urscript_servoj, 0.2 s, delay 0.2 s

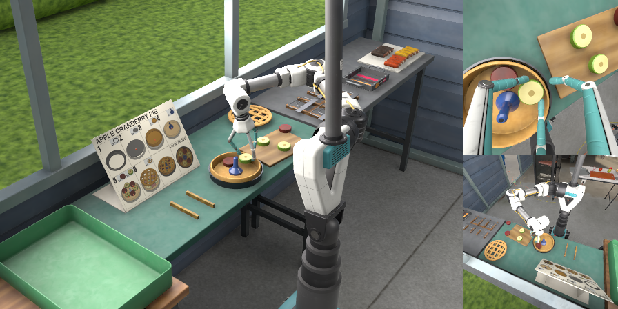R joints 103 44 -99 105 -94 98 30, 494 -201 55, 0 -26 -97, -86 -49 13, 54, tips 0 -36 199, 24 14 198, -31 19 199. Torso joints 276. Base. Camera -766 1474 1355, 53 -66 -53, -78 -63 0
servoj([1.7970, 0.7700, -1.7276, 1.8394, -1.6339, 1.7091, 0.5201])
rq_move(176)
set_thumb([0.000, -0.036, 0.199])
set_index([0.024, 0.014, 0.198])
set_middle([-0.031, 0.019, 0.199])
set_torso([0.276])
set_base([0.000, 0.000, 0.0000])

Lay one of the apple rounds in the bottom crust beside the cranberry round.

servoj([1.7614, 0.7661, -1.7411, 1.8383, -1.6667, 1.6778, 0.5290])
rq_move(198)
set_thumb([0.000, -0.032, 0.199])
set_index([0.025, 0.015, 0.198])
set_middle([-0.027, 0.013, 0.198])
set_base([0.000, 0.000, -0.0001])
